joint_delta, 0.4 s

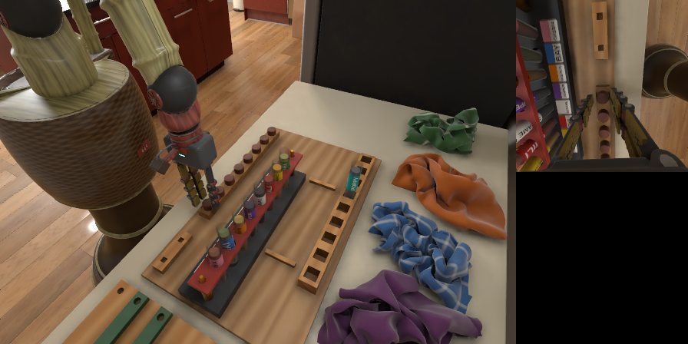R joints 19 13 44 100 1 19 -97, 482 -150 61, 6 -1 -100, -98 21 -6, 36. Torso joints 252. Camera 759 -543 595, -25 67 -70, 95 31 -4

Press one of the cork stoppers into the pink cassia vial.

R500505503497500494499479
